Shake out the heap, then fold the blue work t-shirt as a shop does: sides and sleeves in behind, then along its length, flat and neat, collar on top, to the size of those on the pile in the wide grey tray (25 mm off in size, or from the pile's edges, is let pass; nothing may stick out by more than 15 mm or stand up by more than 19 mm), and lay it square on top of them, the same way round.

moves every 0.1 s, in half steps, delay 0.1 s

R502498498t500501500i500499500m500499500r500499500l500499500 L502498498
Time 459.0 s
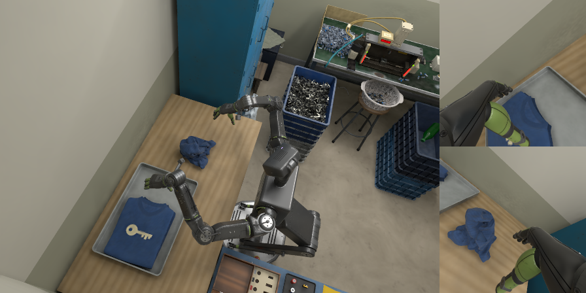C557 R538851518499600500404499529096t515488623i521606624m504606625r487607622l472604602e615844548 L456853408501600500596499471096t515512623i521394624m504394625r487393622l472396602e513848348

R491508494t500512501i500488501m500488500r500488500l500491505
R472526489t500511501i500487501l500492504
R459536485t500514501i500487501m500488500r500489500
R456538481t500513500i500488500m500488500r500488500l501489503
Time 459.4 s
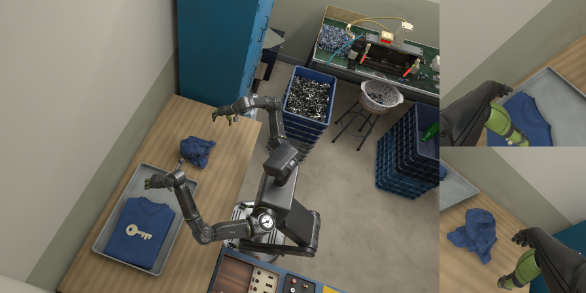C557 R532856516500600500404500529078t515500624i521592626m504594625r488595622l472594607e612844548 L456853408501600500596499471096t515512623i521394624m504394625r487393622l472396602e513848349

R456538481t500511500i500490500m500488500r500488500l500494502
R458540483t500505500i500498500m500499500r500493500l500495501
R458540483t501517499i500492500m500496500r500496500l499498499
R458538483t500506500i500496500m500498500l499500499
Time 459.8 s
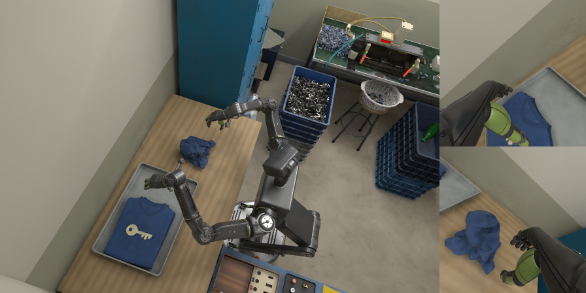C557 R523865513500600500404500529058t515512624i521583626m504587625r488584622l473584611e605845547 L456853408501600500596499471096t515512623i521394624m504394625r487393622l472396602e513848349

R456538483t501514498i500491499m500493499r500499500
R456538483502502500500t499493500i500503500m500498500
R458538483i500504500
R458538483
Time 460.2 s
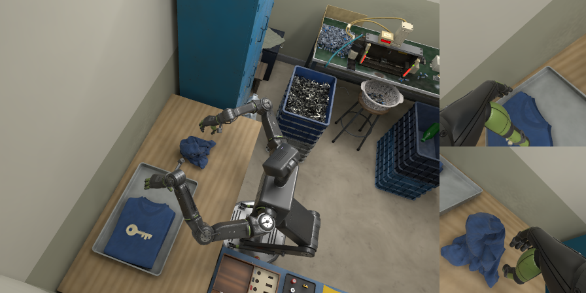C557 R513874509500600500404500529051t515516624i521581626m504582625r488583622l472585609e597847545 L456853408501600500596499471096t515512623i521394624m504394625r487393622l472396602e513848348

R469528487t500496500
R487510494
hold
R504496499
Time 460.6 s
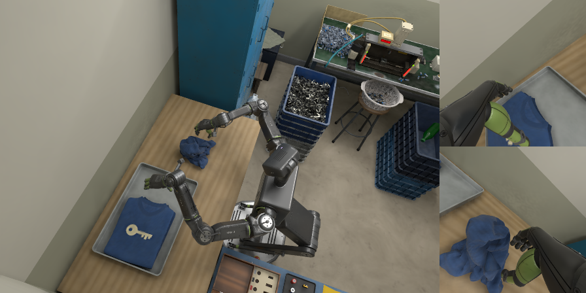C557 R508878508500600500404500530056t515512624i521582625m504582625r488583622l472585609e593848544 L456853408501600500596499471096t515512623i521394624m504394625r487393622l472396602e514848348

hold
hold
hold
R502494498
hold
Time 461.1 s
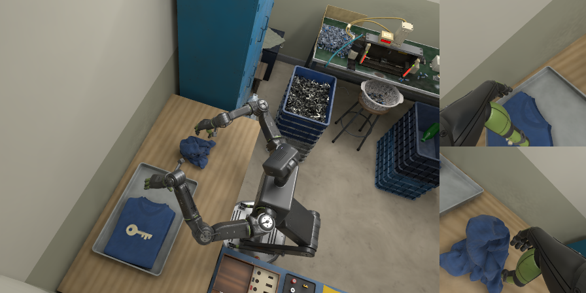C557 R509878507500600500404500530056t515512624i521582625m504582625r488583622l472585609e594848544 L456853408501600500596499471096t515512623i521394624m504394625r487393622l472396602e513848348

hold
hold
R500514502501500508500t500506500i500495500m500495500r500495500l500496500
R497532505505500515500e520516511
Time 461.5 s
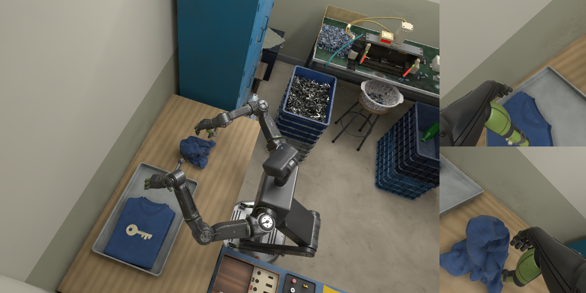C557 R508879508498600501405498530054t515513624i521581626m504581625r488582622l472584609e594848544 L456853408501600500596499471096t515512623i521394624m504394625r487393622l472396602e513848348

R497540505505500517500i500495500m500495500r500495500l500496500
R497538505505500517500t500499500i500499500m500499500r500496500l500496500
R497538505505500517500t501507499i500496499m500498499l500496500
R496536503505500517500t500502500i500497500m500498500
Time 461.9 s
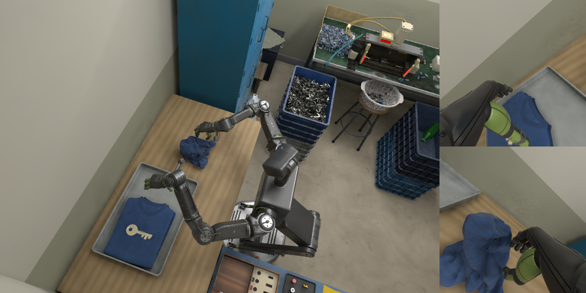C557 R507888509485599505406484529044t515517624i521576625m504576625r488576622l472578609e599853547 L456853408501600500596499471096t515512623i521394624m504394625r487393622l472396602e514848348

R496532503t501508499i500495499m500497499
R496526501501498504500t500498500i500501500m500501500r500498500l500499500
R496522501t500499500i500501500m500499500r500499500l500500499
R496522501t499497501m500500501
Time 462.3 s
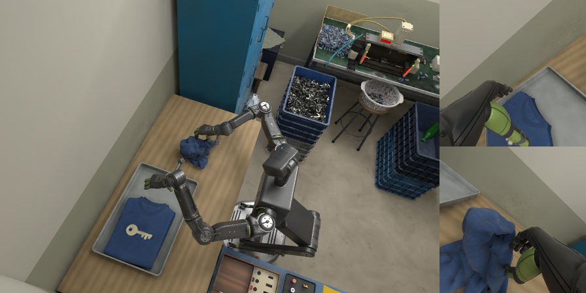C557 R505894510480598505406479528040t515520624i521574625m504575625r488574622l472576609e600857547 L456853408501600500596499471096t515512623i521394624m504394625r487393622l472396602e513848348

R496524501l500501500
R496522501r500497500l500497501
R498512500t500506499i500497500m500498499r500495500l500495501
Rl500495500
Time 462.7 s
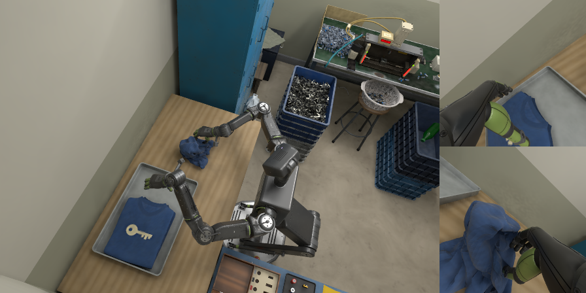C557 R504899510480598505406479528039t515520624i521574625m504574625r488572622l472574610e599858547 L456853408501600500596499471096t515512623i521394624m504394625r487393622l472396602e513848349

Rr500497500l500497500
Rt500501500m500499500r500498500l500498500
Rt500499500l500498500
R502500498503502506500r500499500
R502506500504502513500r500499500
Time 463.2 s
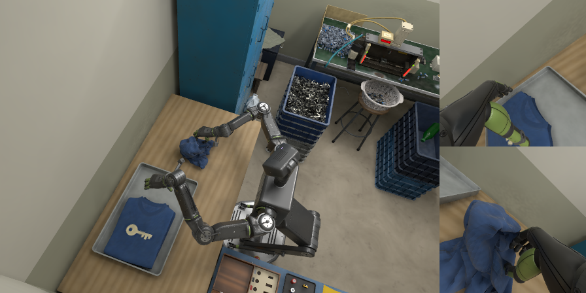C557 R504899510480598506407479528033t515524624i521572625m504572625r488568622l472570609e599859547 L456853408501600500596499471096t515512623i521394624m504394625r487393622l472396602e513848348

R502510500507500517500t500499500
R502510502507500517500t500499501
R502504500504500511500
R502502498501500506500i500501500
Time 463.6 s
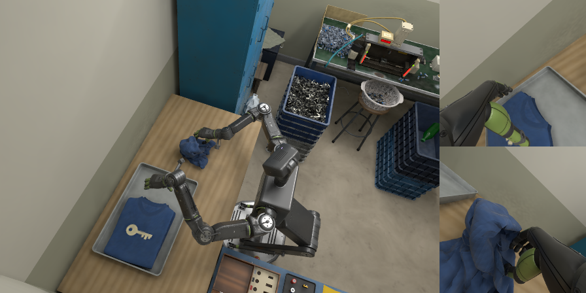C557 R504901511468594510410467528035t515523624i521572625m504572625r488568622l472570609e602862548 L456853408501600500596499471096t515512623i521394624m504394625r487393622l472396602e514848348

Rr500499500l500499500
Rt500501500i500499500
R502498500t501510498i500495499m500497500
Rt502521494i500489498m500494499
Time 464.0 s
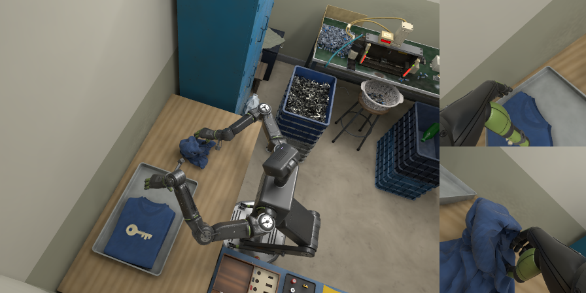C557 R504901510467594510410465528034t515523624i521572625m504572625r488567622l472569609e602862548 L456853408501600500596499471096t515512623i521394624m504394625r487393622l472396602e513848349

Rt503531489i500483496m500490498r500499500l500499500
R500498500t503526490i500485496m500491498r500498500l500497500
Ri499489497m500492498r500496500l500496500
Rt501512495i499489497m500494499r500495500l501495500
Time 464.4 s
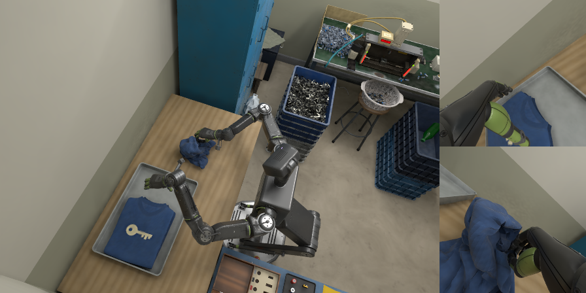C557 R504901511467594510410466528000t517546618i521561623m504563623r488565622l472567609e602862548 L456853408501600500596499471096t515512623i521394624m504394625r487393622l472396602e513848349

Rt501513494i499487496m500494498l501496500
Rt502514494i500486496m500494499r500496500l500496500
Rt502515493m500494498r500497500l500497500
R500498500t502516493i500485495m501493499r500497500l500497500
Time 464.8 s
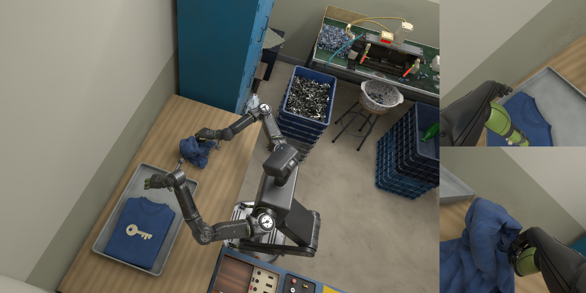C557 R504901511467594510410466528000t517547619i521561624m504560624r488560622l472562609e602862548 L456853408501600500596499471096t515512623i521394624m504394625r487393622l472396602e513848349

Rt502517492i499484494m501493498r500497500l500497500
Ri499483494m501493498r500497500
Rt502518491m500492497r500497500l500497500
R500498498i499482494
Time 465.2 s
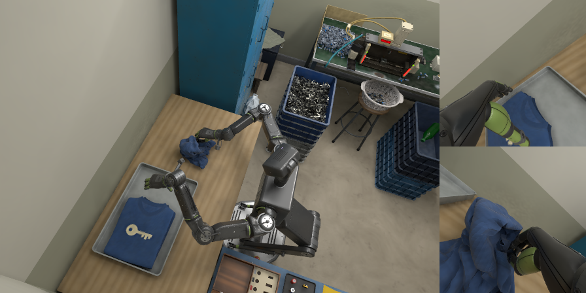C557 R503901511467594510410466528000t517547620i522561625m505559625r488556622l472559609e602862548 L456853408501600500596499471096t515512623i521394624m504394625r487393622l472396602e513848349

Rt501519490i498482493m500492497
Rt501519490i498481493m500495498r500498500l500498500
Rm500495498
R500498500
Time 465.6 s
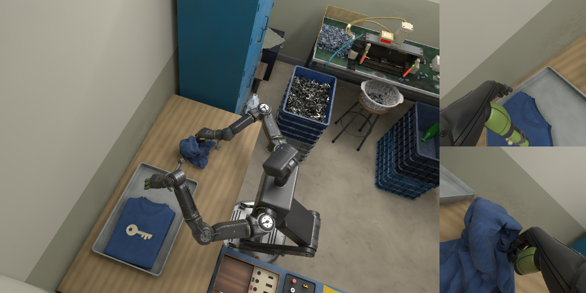C557 R503901511467594510410466528000t517547620i522560625m504555623r488554622l472556609e601862548 L456853408501600500596499471096t515512623i521394624m504394625r487393622l472396602e513848349

Rt502520490i498480492m501494498r500499500l500499500
hold
Rr500499500l500499500
R502498498t502520489i498479492
Rr500499500
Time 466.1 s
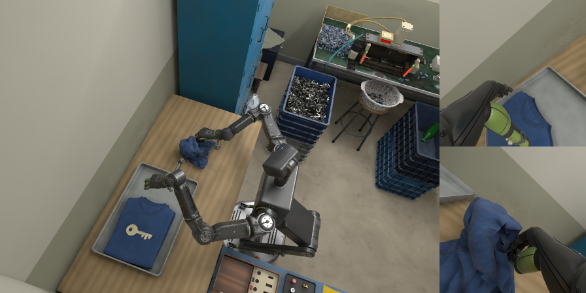C557 R503901511467594510410466528000t518548620i523561626m505554624r488552622l472554609e601862548 L456853408501600500596499471096t515512623i521394624m504394625r487393622l472396602e513848349

hold
Rt501521489m500493497l500499500
Rr500499500
hold
R502490500i496479491
R506468501t501521488i496478491l500499500
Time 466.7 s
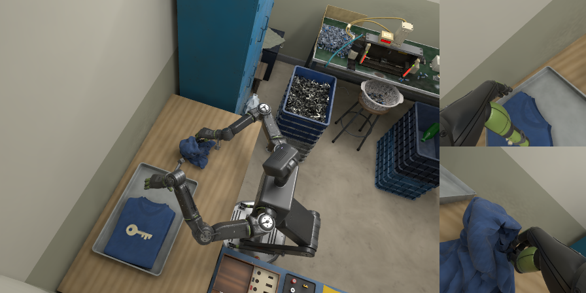C557 R503901511467594510410466528000t518548621i524560626m504553624r488551622l472553609e601862548 L456853408501600500596499471096t515512623i521394624m504394625r487393622l472396602e513848349

R509448503
R509438504
R509438504r500499500e506474499
R507438505e504470497
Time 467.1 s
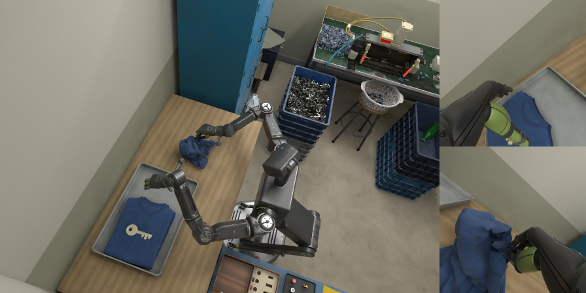C557 R505889512467594510410465528000t517548621i524560626m504553624r488551622l472552609e603857548 L456853408501600500596499471096t515512623i521394624m504394625r487393622l472396602e513848348

R507436505
R509428503501496504500
R509418503502492510500
R509414503502492512500
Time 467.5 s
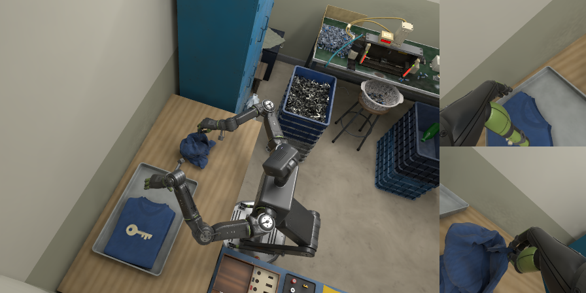C557 R506873513464593510411462525000t517548621i524560626m504553624r488550622l472552609e606853548 L456853408501600500596499471096t515512623i521394624m504394625r487393622l472396602e513848348

R511416504502492512500
R509416504502492512500
R509414503502490512500
R509416503502490512500
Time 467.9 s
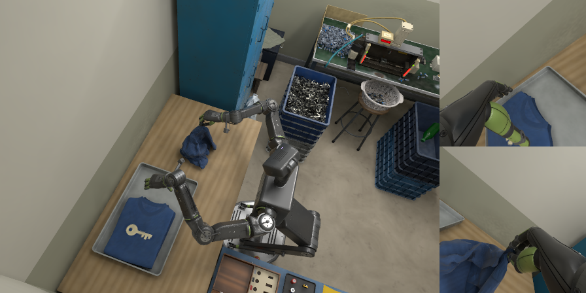C557 R507855514455589508413454519000t517548621i524560626m504553624r488550622l472552609e609849549 L456853408501600500596499471096t515512623i521394624m504394625r487393622l472396602e513848348

R509416504502492512500
R509416503502492512500e508478497
R509416503502492512500
R509414503502492512500
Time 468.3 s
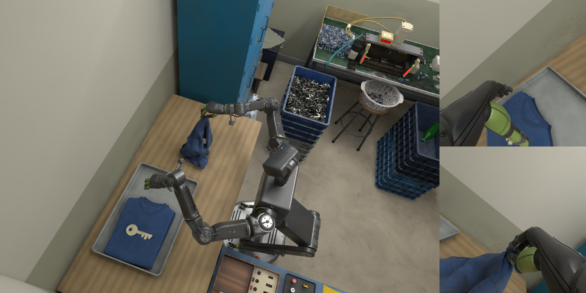C557 R508837515447585507416447513000t517548621i524560626m504553624r488550622l472552609e611845548 L456853408501600500596499471096t515512623i521394624m504394625r487393622l472396602e513848349

R509416503502492512500
R509414503502490512500
R509416503502490512500
R511416502502492512500
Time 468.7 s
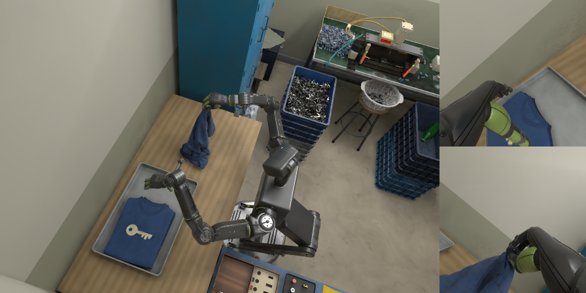C557 R509821516441580504420441507000t517548621i524560626m504553624r488550622l472552609e610842547 L456853408501600500596499471096t515512623i521394624m504394625r487393622l472396602e513848349

R509426503502494510500
R506456499501496506500
hold
hold
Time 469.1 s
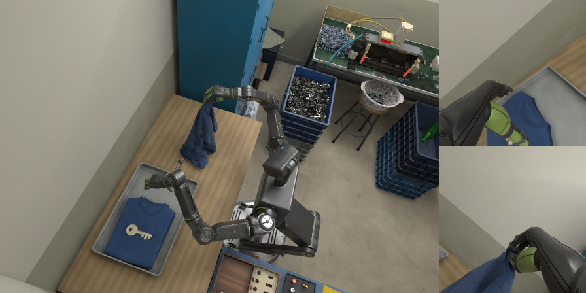C557 R511809516436577502423436503000t517548621i524559626m504553624r488550622l472552609e608839546 L456853408501600500596499471096t515512623i521394624m504394625r487393622l472396602e513848349

R502498500
hold
hold
hold
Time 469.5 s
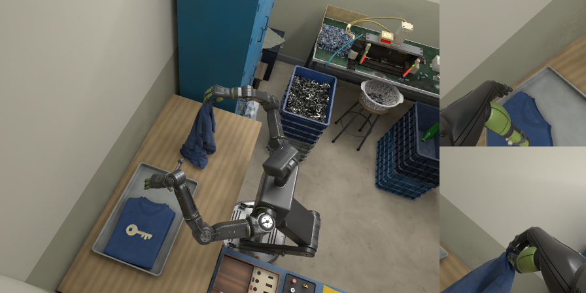C557 R511809516436577502423436503000t517548621i524559626m504553624r488550622l472552609e608839546 L456853408501600500596499471096t515512623i521394624m504394625r487393622l472396602e513848349

hold
hold
hold
hold
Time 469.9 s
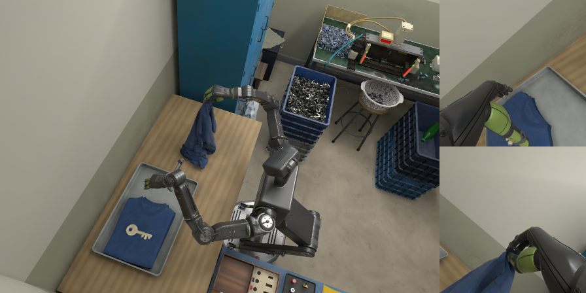C557 R511810516436577502423436503000t517548621i524559626m504553624r488550622l472552609e608839546 L456853408501600500596499471096t515512623i521394624m504394625r487393622l472396602e513848349

hold
hold
hold
hold
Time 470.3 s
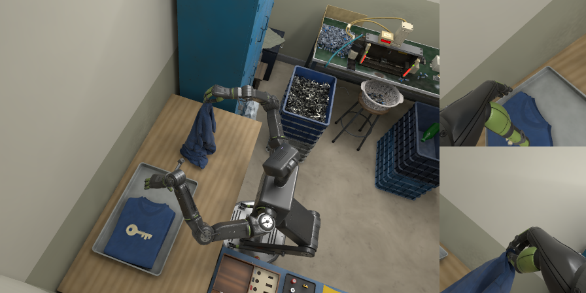C557 R511810516436577502423436503000t517548621i524559626m504553624r488550622l472552609e608839546 L456853408501600500596499471096t515512623i521394624m504394625r487393622l472396602e513848349

hold
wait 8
R502482487501498506500 L519492507507510507500t500495501i500505501m500506500r500506500l500504502
R502468479502496510500 L537486514513520514500t500489501i500512501m500512500r500512500l500509505
R504462475500496510500 L545482514515524516500t500487501i500514501m500512500r500512500l500508504
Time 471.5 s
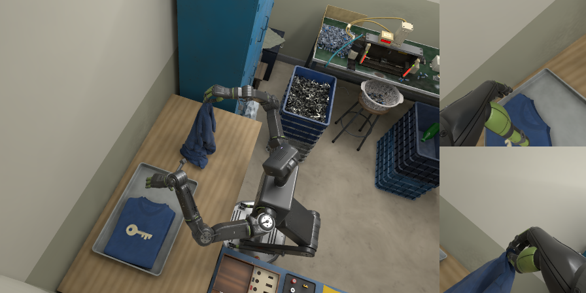C557 R510807515433575502425433502000t517548621i524559626m504553624r488550622l472552609e608838545 L460851410496600504593506464092t515507624i521401626m504400625r488399622l472400604e514850345

R504462475500496510500e497486494 L545484514517524515500i500508500m500506500r500506500
R504464477500496510500 L543484515517524515500t500490501i500503500m500502500r500506500l501505502
R504464477500496510500 L543486515515524514500t500497500i500502500m500505500l500501500
R502464477500494512500 L544484517515524514500t500490500i500505500m500504500l500503501
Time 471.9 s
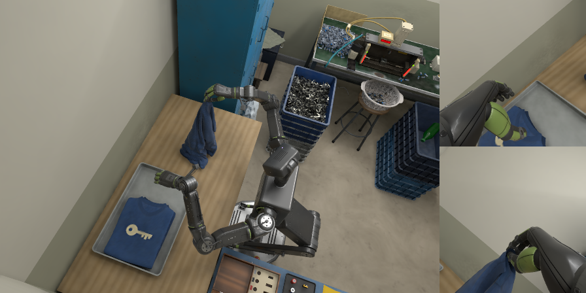C557 R511799510428570499430428500000t517548621i524559626m504553624r488550622l472552609e607836544 L468848414486597517584521450072t515495625i521409626m504407625r488409622l472407608e516855338

R502464477500494512500 L544484517517524515500t500501500i500502500m500504500
R502464479500496510500 L541484515517524515500t500493500i500504500m500502500
R504462477500496510500 L541486515515524516500t500504500i500499500m500501500l501503501
R504464477500496510500 L542486517515526514500
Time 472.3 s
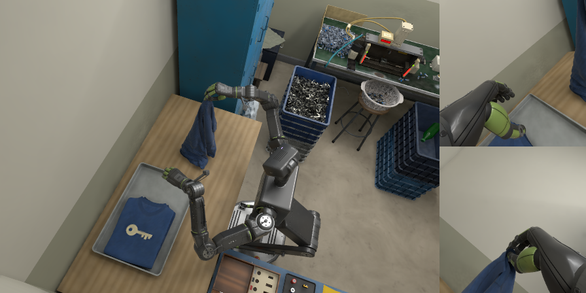C557 R511791505423564496436423497000t517548621i524559626m504553624r488550622l472552609e605833543 L477845418479593532570537439064t515491625i521413626m504411625r488410622l472409608e517860333

R504464477500496512500 L544486517517526513500
R502464477500496512500 L541484515517524515500i500499500
R502464477500494510500 L541484515515524516500
R504464477500494510500 L541486515515524516500
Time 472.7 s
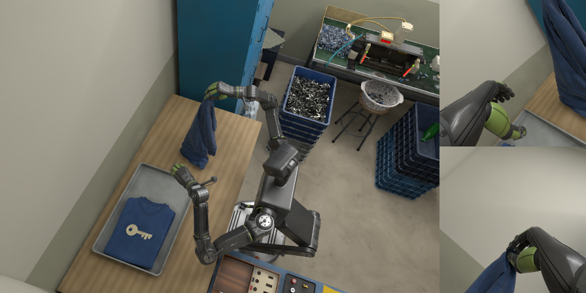C557 R511784500418557493443418495000t517548621i524559626m504553624r488550622l472552609e603831542 L486842423476585546553551432069t515495625i521411626m504411625r488410622l473410609e519865330

R504464479498496511500 L542486517515524514500
R504464477498496513500 L542486517517524513500e506520491
R502464479500496512500 L542486517517524515500
R502466477500496510500 L539486515515524516500
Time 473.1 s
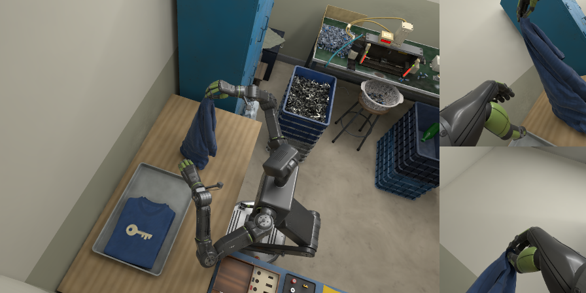C557 R511776496414550490450414494000t517548621i524559626m504553624r488550622l472552609e600829540 L494839427476576560534564431069t515495625i521411626m504411625r488410622l473410609e520870328

R502466479500496510500 L537486516515522514500
R504478487 L524492510510514508500
R503492495500498502500e504494499
hold
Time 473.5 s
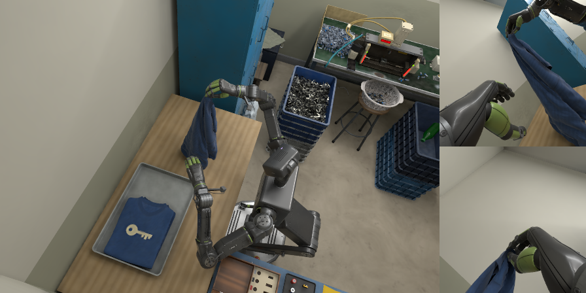C557 R511772493412547488454412493000t517548621i524559626m504553624r488550622l472552609e599828539 L499837430478570568522571433069t515495625i521411626m504411625r488410622l473410609e521873328

hold
hold
hold
hold
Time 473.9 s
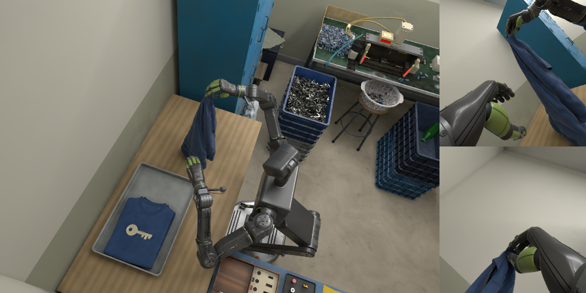C557 R511772493412547488454412493000t517548621i524559626m504553624r488550622l472552609e600827539 L499837430478570568522571433069t515495625i521411626m504411625r488410622l473410609e521873328

R504498497 L504496497
hold
hold
hold
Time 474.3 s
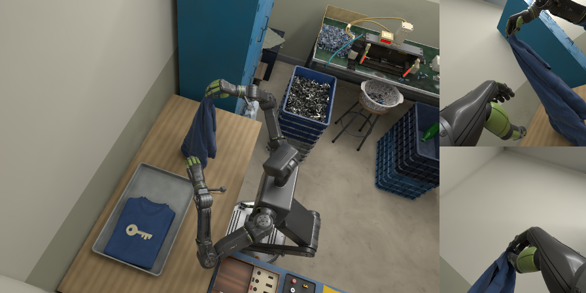C557 R511772493412547488454412493000t517548621i524559626m504553624r488550622l472552609e600827539 L500837430478570568522571433069t515495625i521411626m504411625r488410622l473410609e521873328

L502498500
R502492500e500494500 L502494500e500494500
R502482500e500484500 L502484500e500484500
R504470497e500474500 L504470499e500474500
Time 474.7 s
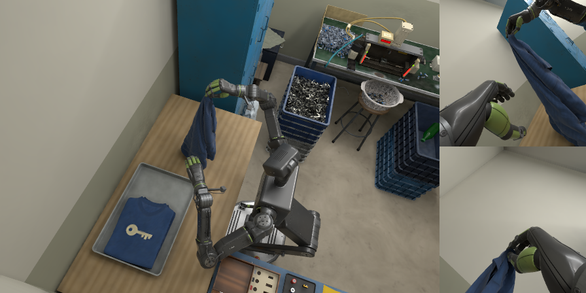C557 R511771493412547488454412493000t517548621i524559626m504553624r488550622l472552609e600826539 L499835430478571567522571433069t515495625i521411626m504411625r488410622l473410609e521872328

R504460497e500464500 L504460499e500464502
R504452499e498456498 L502452498e498456502
R504446499e497452496 L502446498e498452502
R502448500e497454496 L502450500e498454502
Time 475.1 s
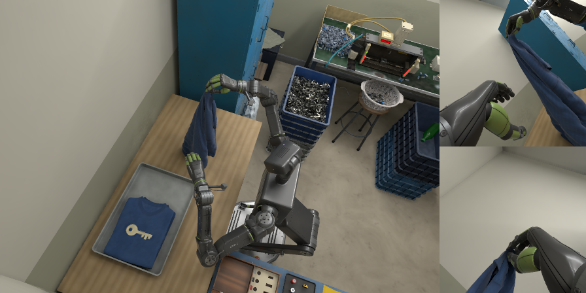C557 R511761493412547488454412493000t517548621i524559626m504553624r488550622l472552609e599817538 L499825430478570568522571433069t515495625i521411626m504411625r488410622l473410609e520862328

R502454498e500458498 L502456500e498458502
R504460497e500462500 L502460500e500462500
R504462499e500464502 L504462499e500464500
R504458499e500462502 L504458497e500462500
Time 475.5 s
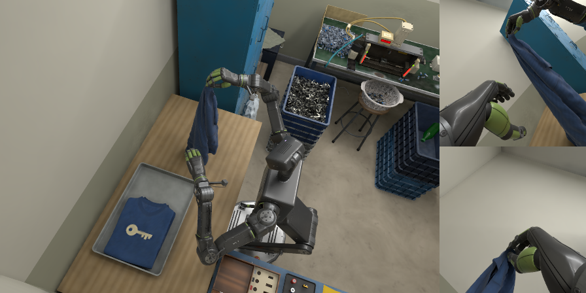C557 R511752493412547488454412493000t517548621i524559626m504553624r488550622l472552609e599808538 L499817430478571567522571433069t515495625i521411626m504411625r488410622l473410609e520854329

R504456499e500458500 L502456498e500460500
R504458497e500460500 L502458500e500460500
R502458498e498460500 L504458499e500460500
R502456500e498458500 L504458499e500458500
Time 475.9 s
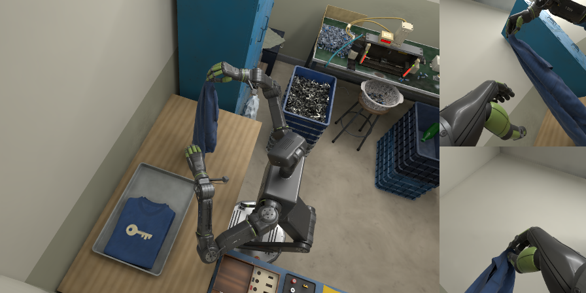C557 R511743493412547488454412493000t517548621i524559626m504553624r488550622l472552609e599799538 L500808430478571567522571433069t515495625i521411626m504411625r488410622l473410609e520845329

R504454499e500458500 L502456498e500458500
R504458499e500460500 L502460498e500460500
R504458497e500462500 L502458498e500462500
R504458497e500460500 L504458499e500460500
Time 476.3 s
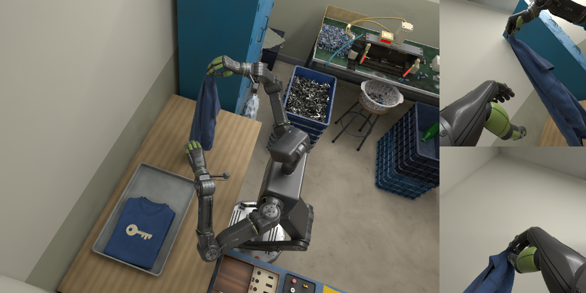C557 R511734493412547488454412493000t517548621i524559626m504553624r488550622l472552609e599790538 L499799430478571567522571433069t515495625i521411626m504411625r488410622l473410609e520836329

R504460497e500462500 L504460499e500462500
R504462499e498464500 L502462500e500464500
R504464499e500466502 L502466498e502466500
R502472500e503470506 L502474498e504472497
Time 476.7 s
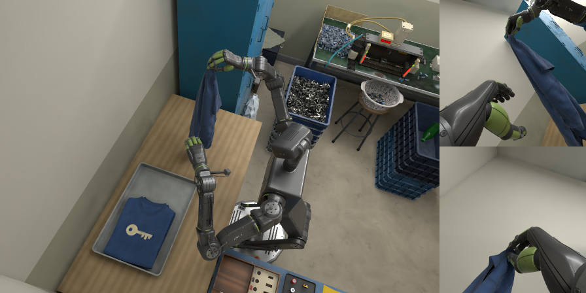C557 R511726493412547488454412493000t517548621i524559626m504553624r488550622l472552609e599782538 L499791430478571567522571433069t515495625i521411626m504411625r488410622l473410609e520828328

R502484500 L504484499e502482500
hold
R504498497
hold
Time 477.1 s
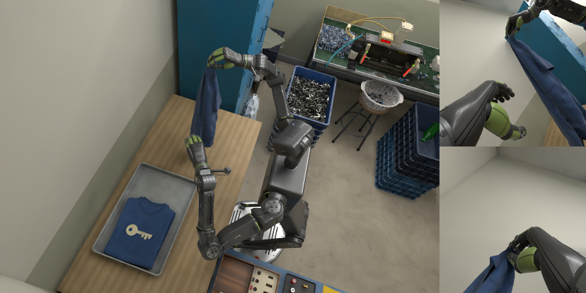C557 R511725493412547488454412493000t517548621i524559626m504553624r488550622l472552609e600780539 L500789430478571567522571433069t515495625i521411626m504411625r488410622l473410609e521826328

L502496498
hold
hold
hold
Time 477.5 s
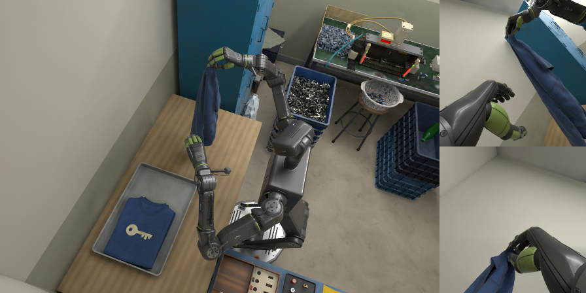C557 R511725493412547488454412493000t517548621i524559626m504553624r488550622l472552609e600780539 L499789430478570568522571433069t515495625i521411626m504411625r488410622l473410609e521826328

hold
hold
hold
hold
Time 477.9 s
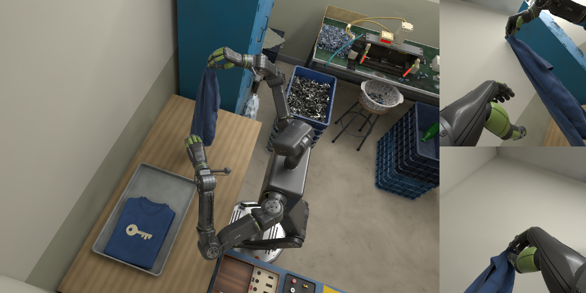C557 R511725493412547488454412493000t517548621i524559626m504553624r488550622l472552609e600780539 L499789430478571568522571433069t515495625i521411626m504411625r488410622l473410609e521826328

hold
hold
hold
hold
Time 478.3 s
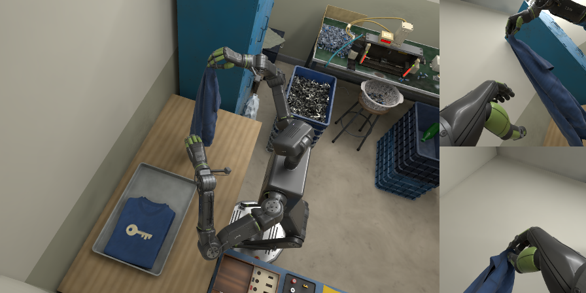C557 R511725493412547488454412493000t517548621i524559626m504553624r488550622l472552609e600780539 L499789430478570568522571433069t515495625i521411626m504411625r488410622l473410609e521826328

hold
hold
hold
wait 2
R498498498500504502500 L502500502508496490500t500497500i500504500m500505500r500505500l500503500
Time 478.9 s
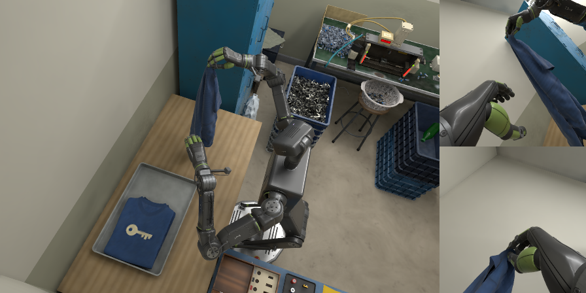C557 R511725493412547488454412493000t517548621i524559626m504553624r488550622l472552609e600780539 L499789430478570568522571433069t515495625i521411626m504411625r488410622l473410609e521826328

R490496500501510504500 L501504506517492481500
R486496499500512502500 L499506506520490476500i500504500
R487496496500510502500 L499504506520488476500t500501500i500499500m500501500r500502500
R487498498501510504500 L499504506518488478500t500494500i500503500m500502500
